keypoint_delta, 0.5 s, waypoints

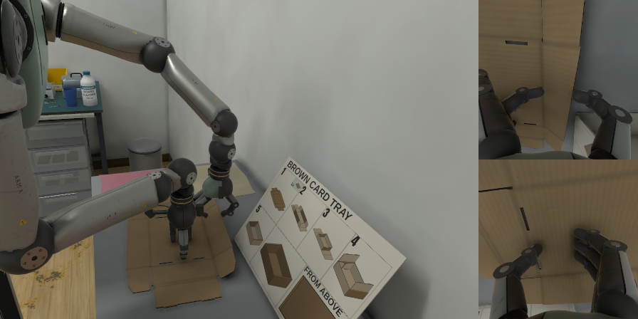R -112 650 728, 0 100 0, -23 0 97, 51, tips 0 -35 145, 23 33 146, 0 34 146, -23 34 146. L -30 637 851, -5 100 -2, 97 6 25, 40, tips 0 30 127, 23 -103 129, 0 -28 131, -23 -103 129. Base. Camera 670, 3 45 89, 100 -8 0

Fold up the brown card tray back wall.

R501517498500499496499499505t500501501i500508501m500502500r500496500 L492496497478500493513501503t500486496i500500500m500500499r500500500 B500500500
